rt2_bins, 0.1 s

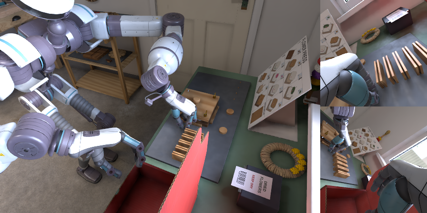R 740 -364 208, 47 0 -88, 57 76 31, 46, tips 22 25 153, 30 92 154, 6 91 154. L 771 -11 34, 3 0 -100, -98 -20 -3, 0, tips 21 -48 154, 24 -68 156, 9 -55 93. Base. Camera 1015 -611 740, -38 64 -67, 89 45 -7

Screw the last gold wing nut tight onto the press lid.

0 128 128 128 128 128 128 156 128 128 128 128 128 128 128 128 128 128 128 128 128 128 128 255 129 124 126 129 133 126 128 128 128 128 128 128
